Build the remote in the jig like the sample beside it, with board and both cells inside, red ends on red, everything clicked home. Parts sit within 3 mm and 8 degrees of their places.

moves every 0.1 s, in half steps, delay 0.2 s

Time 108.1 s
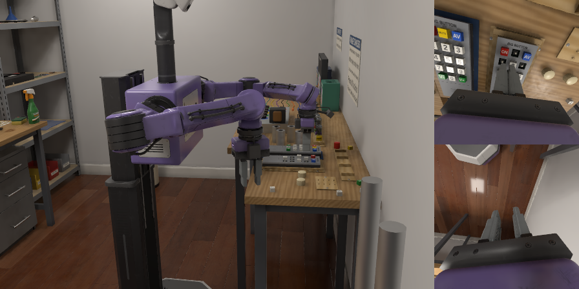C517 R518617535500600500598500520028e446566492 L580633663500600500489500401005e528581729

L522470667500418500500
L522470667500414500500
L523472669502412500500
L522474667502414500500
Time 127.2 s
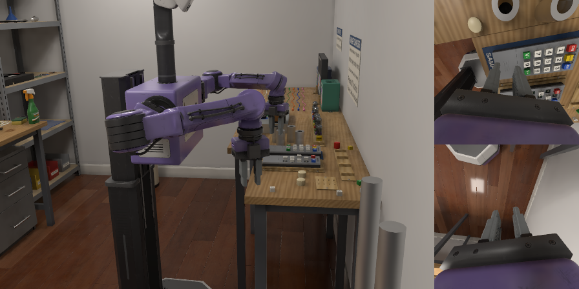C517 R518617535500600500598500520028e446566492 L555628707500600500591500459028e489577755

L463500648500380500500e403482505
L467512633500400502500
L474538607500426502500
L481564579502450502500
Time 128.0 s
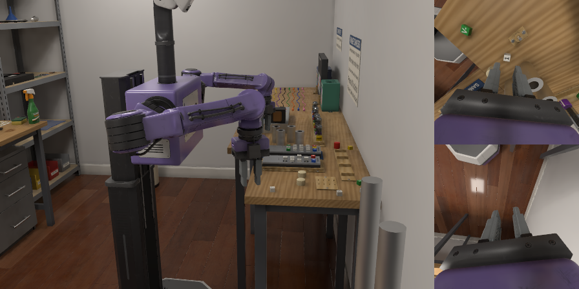C517 R518617535500600500598500520028e446566492 L546637743500600500584500555028e464575757

hold
hold
hold
hold
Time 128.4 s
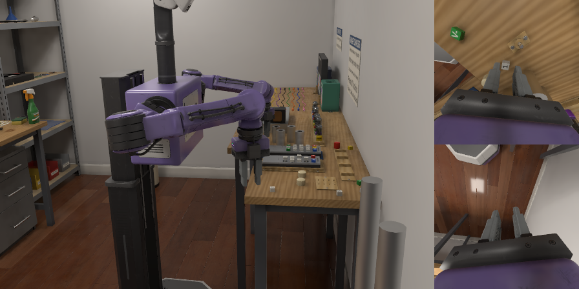C517 R518617535500600500598500520028e446566492 L546643744500600500583500556028e464575757

L498510498500502500500
L496518499
L496522499
L496518499
L498512500
L500506500500502500472
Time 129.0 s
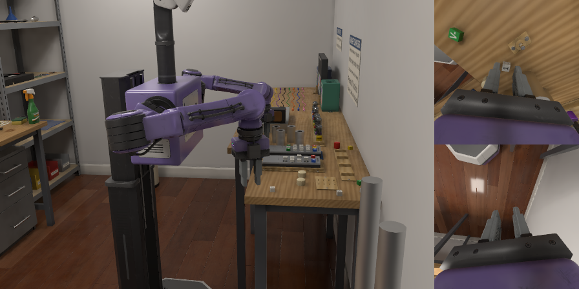C517 R518617535500600500598500520028e446566492 L545645743500600500583500555028e464575757

hold
hold
hold
L500498500
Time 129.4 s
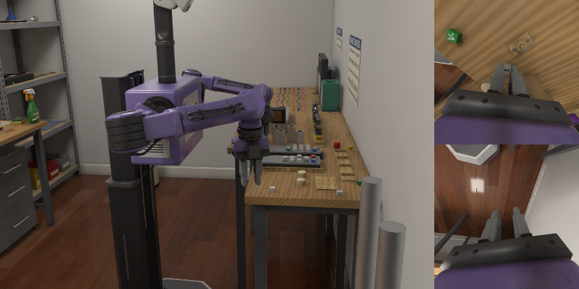C517 R518617535500600500598500520028e446566492 L545646743500600500584500555015e464575757

L500482500
L500460498500498500500
L501428496500496500500
L504404487500490500500
L513400471500476500500
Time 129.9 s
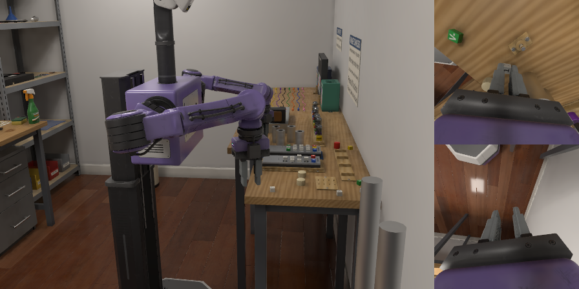C517 R518617535500600500598500520028e446566492 L545644744500600500584500555014e464575757

L521412451500458500500
L534438424498438502500
L544464400498420502500
L554486378498400500500
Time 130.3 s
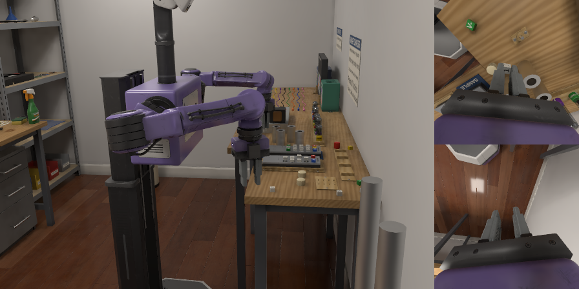C517 R518617535500600500598500520028e446566492 L547630740501600500578499563014e464574757

L559500364500382500500
L560508360500370500500
L560510360500362498500
L559512362500360498500
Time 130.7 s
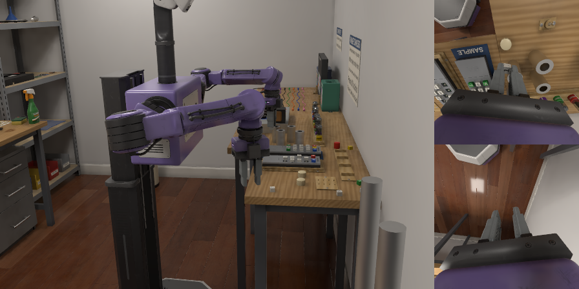C517 R518617535500600500598500520028e446566492 L554626723500600500539500592014e478574757

L559510362500360498500
L560510360498360498500
L562510356500362498500e621520430
L565512351500366498500e624516413
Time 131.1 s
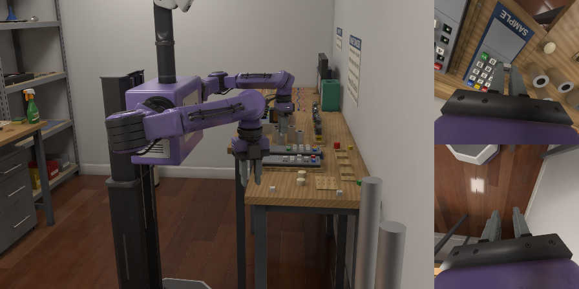C517 R518617535500600500598500520028e446566492 L564627702499600501467499594014e498579752

L564516349500376498500e616514404
L559528364500398498500
L547540387500424498500e574500420
L533546426500454498500e548498444
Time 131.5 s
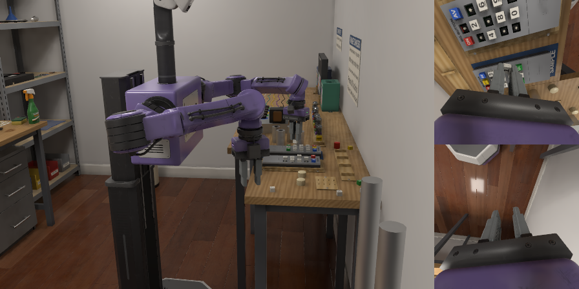C517 R518617535500600500598500520028e446566492 L574629679499600501413499549014e518581740

L519542462
L508530486
hold
hold
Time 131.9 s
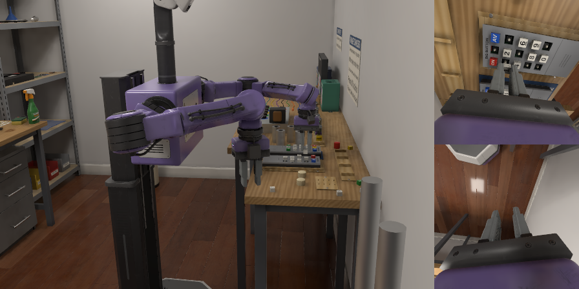C517 R518617535500600500598500520028e446566492 L580636664499600501402499518014e528582729

hold
hold
L500502502
L500506502
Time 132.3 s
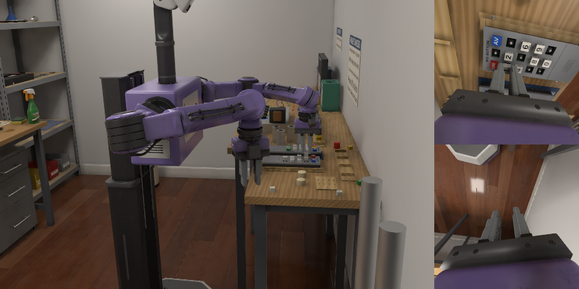C517 R518617535500600500598500520028e446566492 L581638664500600500401500517014e528582729

L500510502
L500512502
L500510500
L500508500
hold
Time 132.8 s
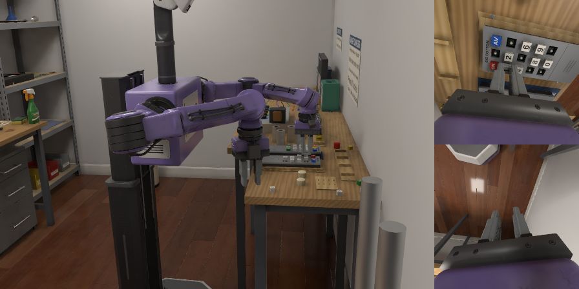C517 R518617535500600500598500520028e446566492 L581639664500600500401500517014e528582729

L500502500
hold
hold
L500500500500500500510
L500500500500500500505
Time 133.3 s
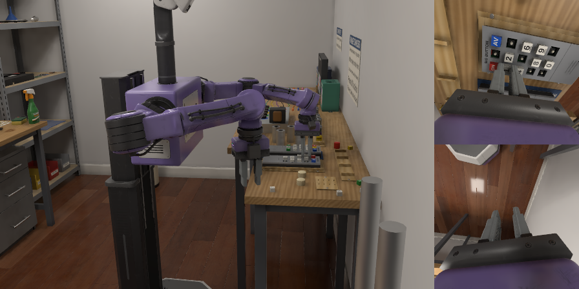C517 R518617535500600500598500520028e446566492 L581640664500600500401500517014e528583729

hold
hold
L500496500
L500492500
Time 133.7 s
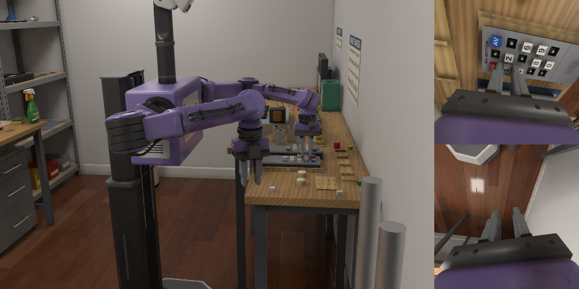C517 R518617535500600500598500520028e446566492 L581640664500600500401500517019e528583729

L500490500
L500492500
L500496500500500500488
hold
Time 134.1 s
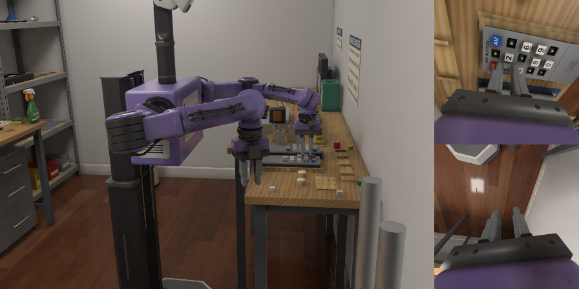C517 R518617535500600500598500520028e446566492 L581639664500600500401500517019e528582729

hold
hold
L500506500
L500516500
L500528500
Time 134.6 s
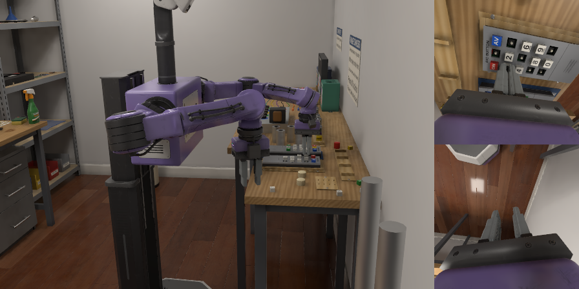C517 R518617535500600500598500520028e446566492 L581639664500600500401500517005e528582729

L500538500
L500540500
hold
L500526502e498514500
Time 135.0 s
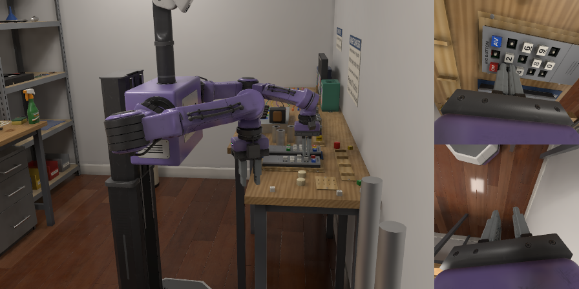C517 R518617535500600500598500520028e446566492 L581640664501600500401501517005e528583729

L500504502e496508503
L497484505
L494466509
L477452529500496500500
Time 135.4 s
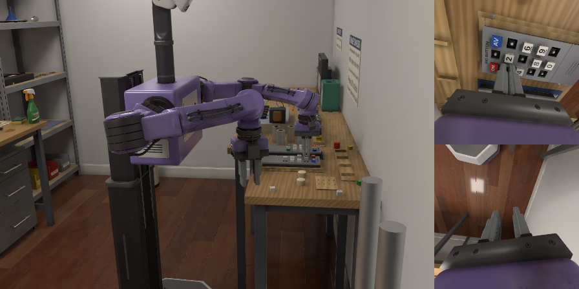C517 R518617535500600500598500520028e446566492 L581640664500600500401500517005e528583729

L452452556500494498500e454458558
Re498498500 L428468589500490500500e423454584
L408488616500484500500e393462598
L395502632500480502523e365478604
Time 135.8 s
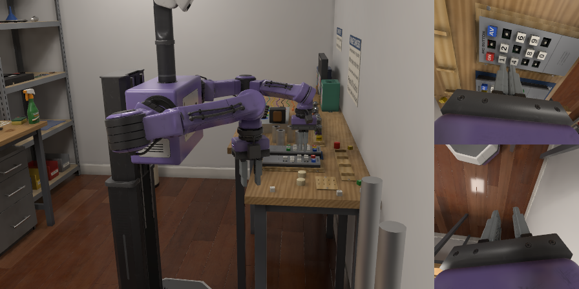C517 R518617535500600500598500520028e446566492 L577634669501600500401500515005e525580732

L388510638498476502500
L385512641498476502500
L384514639498474502500e320532568
L385514641500474502500e310542549
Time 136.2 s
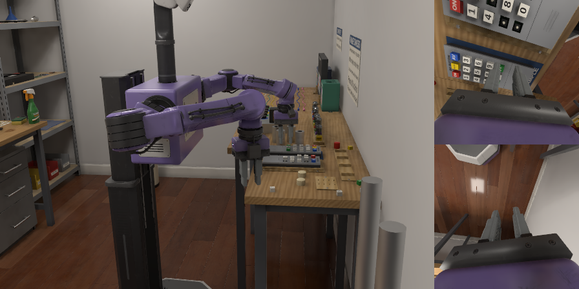C517 R518617535500600500598500520028e446565492 L561634689501600500400501505028e506575748

L385514641500474502500e306552528
L385512641500474502500e303550506
L382514639500476502500e303548483
L386516636500478502500e318538466
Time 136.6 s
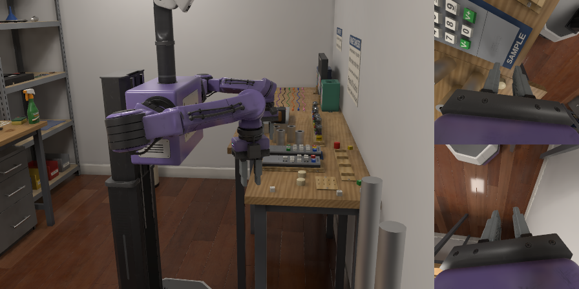C517 R518617535500600500598500520028e446565492 L544636711501600500400501491028e477581757

L391520631502480502500e336532452
L410528611502486502500e368532450
L434536580502490502500
L461536548
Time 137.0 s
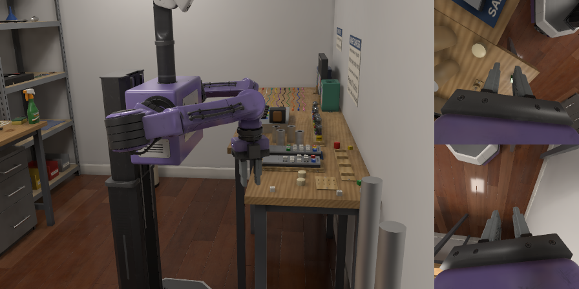C517 R518617535500600500598500520028e446565492 L526638732501600499402501479028e448588754

L480526524
hold
hold
hold
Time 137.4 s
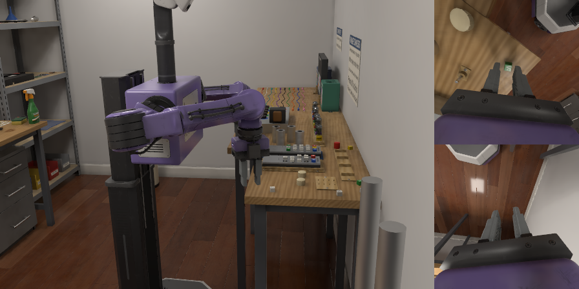C517 R518617535500600500598500520028e446565492 L520643739501600500403500476028e436592748

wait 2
L498510498
L496518499500502500500
L496522499
L498518500
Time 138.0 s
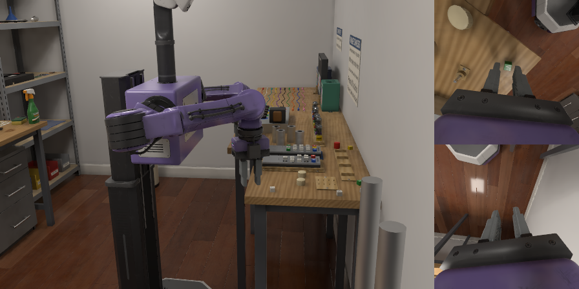C517 R518617535500600500598500520028e446565492 L520643740500600500403500476028e436592748

hold
L500506500500500500472
hold
hold
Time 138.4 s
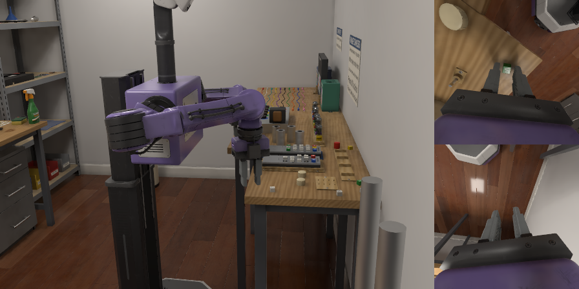C517 R518617535500600500598500520028e446565492 L519646740500600500403500477028e435593747

hold
L500498500
L500482498
L503464495500504500500e507492505
L517448482500520500500e525486515
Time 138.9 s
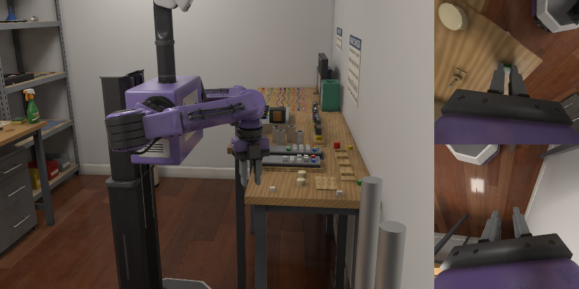C517 R518617535500600500598500520028e446565492 L519647740500600500403500477014e435593747

L534442465500544500500e548486525
L556450444500576502500e579486538
L571464427500602502500e599494540
L574478418500620500500
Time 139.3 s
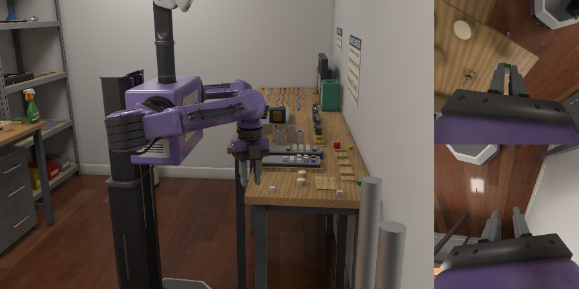C517 R518617535500600500598500520028e446565492 L522639737500600500401500489014e438591749

L569486417500628500500
L560490419500630500500
L553492418498630500500
L548492419498630500500
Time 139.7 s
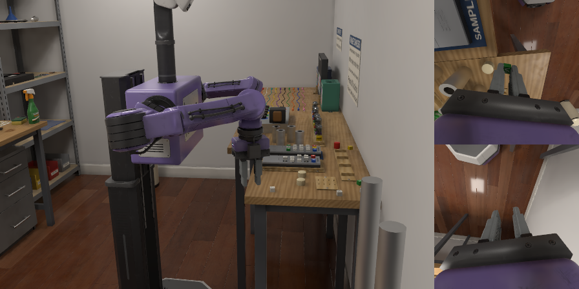C517 R518617535500600500598500520028e446565492 L533635725500600501414499550014e454590755

L541492419498630500500
L539492419500632498500
L535492420500632498500
L535494420500632498500
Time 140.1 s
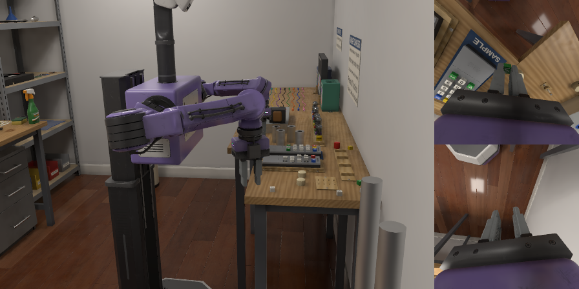C517 R518617535500600500598500520028e446565492 L541634712499600500467500594014e469587757

L535494420498632500500
L537494417498632500500
L536492414498632500500
L538490411500632500500
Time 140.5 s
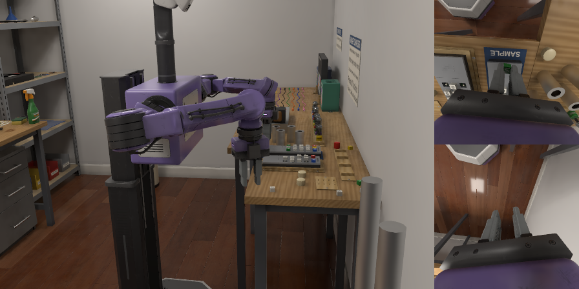C517 R518617535500600500598500520028e446565492 L547633699500600500537500593014e483581756

L539492407500630500500
L543494398500630500500
L546498391498626500500
L543510396498608498500e595472433
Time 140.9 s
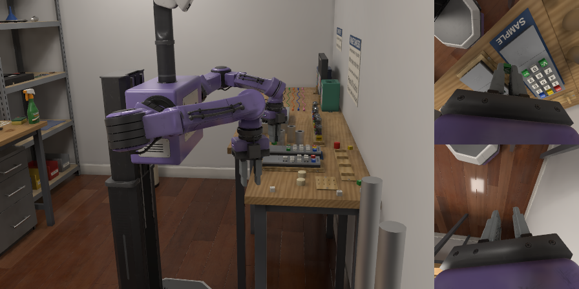C517 R518617535500600500598500520028e446565492 L553632686499600501589500546014e499573752

L538524411498584498500
L525534438498552498500
L514536467
L506528487
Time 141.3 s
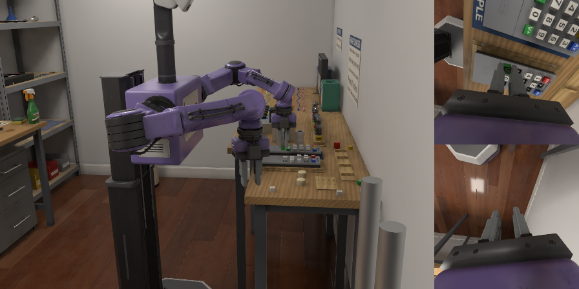C517 R518617535500600500598500520028e446565492 L559634670499600501600501491014e515566741

hold
hold
hold
hold
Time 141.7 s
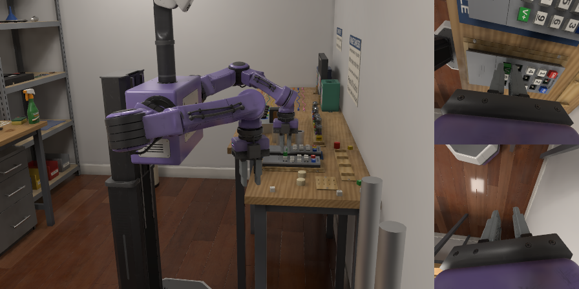C517 R518617535500600500598500520028e446565492 L561638667500600500599500483014e518567738

hold
L500502500
L500506500
L500510500
L500512500
hold
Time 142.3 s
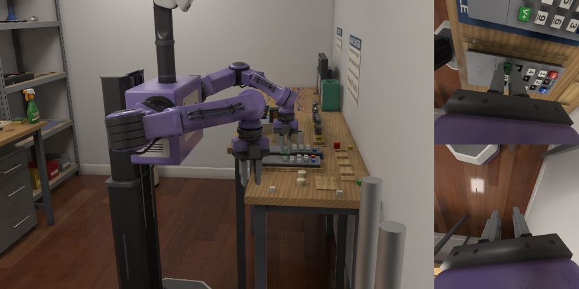C517 R518617535500600500598500520028e446565492 L561638667500600500599500484014e519567738

hold
L500502500
hold
hold
L500500500500500500510
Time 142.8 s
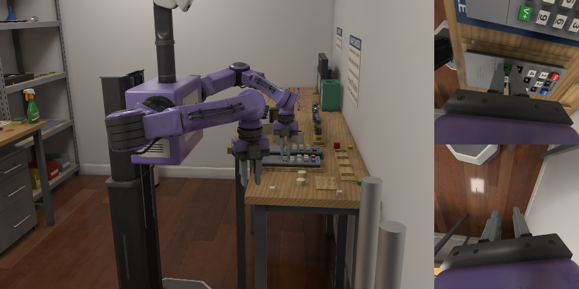C517 R518617535500600500598500520028e446565492 L561640667500600500599500484014e519568738

L500500500500500500505
hold
hold
L500496500
L500492500
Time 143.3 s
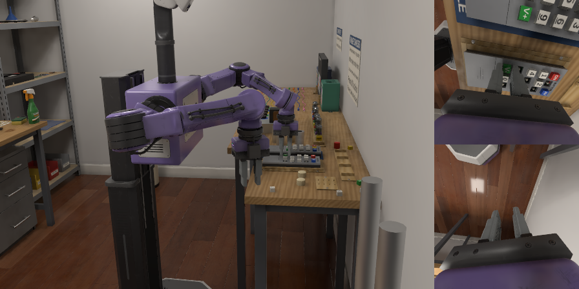C517 R518617535500600500598500520028e446565492 L561640667500600500599500484019e519568738

L500490500
hold
L500496500500500500488
hold
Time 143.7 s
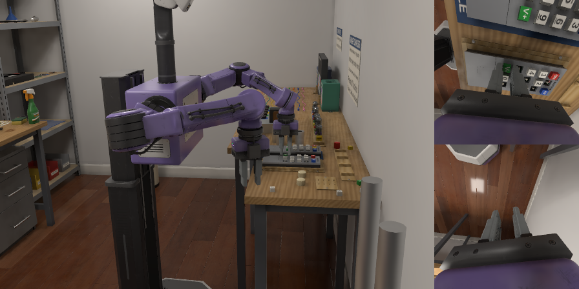C517 R518617535500600500598500520028e446565492 L561639667500600500599500484019e519567738

hold
hold
L500506500
L500516500
L500526500
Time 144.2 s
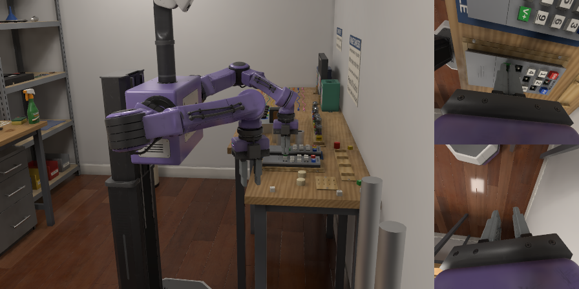C517 R518617535500600500598500520028e446565492 L561638667500600500599500484005e519567738

L500534500
L498534502
L498534502
L500522502
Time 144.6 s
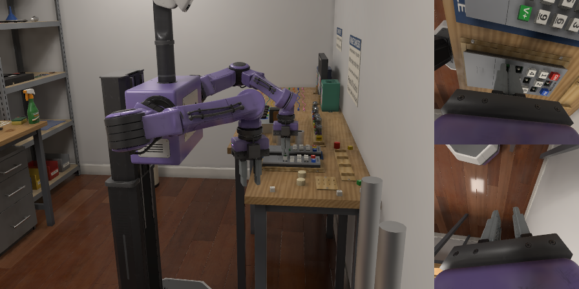C517 R518617535500600500598500520028e446565492 L561640667501600500599499484005e519568738

L500502502
L500484498
L497468494
L494456479500508500500
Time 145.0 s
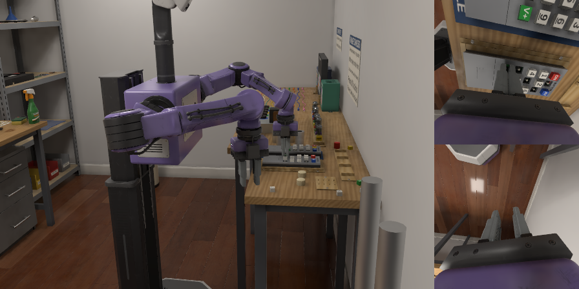C517 R518617535500600500598500520028e446565492 L561640667501600500599499484005e519568738

L483456452500518500500e518482478
L474468419500538500500e538484456
L466486386500558500500e558486430
L460500365500578500523e570490407
